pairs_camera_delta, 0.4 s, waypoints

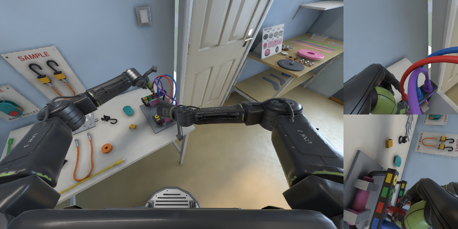R -30 -28 652, 11 -24 97, -99 -5 10, 1, tips 17 35 124, 16 58 126, 7 45 63, -10 43 55, -22 41 50. L -125 -161 741, 36 48 80, 31 75 -59, 8, tips 15 -30 125, 15 -63 126, 7 -43 72, -10 -40 64, -21 -39 58. Base. Head 0 50. Camera 1389, 0 -64 -77

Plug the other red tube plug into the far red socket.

R: position x=+1 y=+0 z=+1 rotation rx=-0.5 ry=+0.4 rz=+0.0 grip=-1 thumb thumb_x=+5 thumb_y=+30 thumb_z=-14 index index_x=+7 index_y=-34 index_z=-18 middle middle_x=+0 middle_y=+0 middle_z=+1 ring ring_x=+0 ring_y=+0 ring_z=+0 little little_x=+0 little_y=+0 little_z=+0 | L: position x=+2 y=+1 z=+4 rotation rx=-0.1 ry=+0.1 rz=-0.7 grip=-7 thumb thumb_x=+0 thumb_y=-9 thumb_z=-1 index index_x=+1 index_y=+7 index_z=-2 middle middle_x=+0 middle_y=+0 middle_z=+2 ring ring_x=+0 ring_y=+0 ring_z=+2 little little_x=+0 little_y=+0 little_z=+2 | base forward=+0 left=+0 turn_left=+0.0
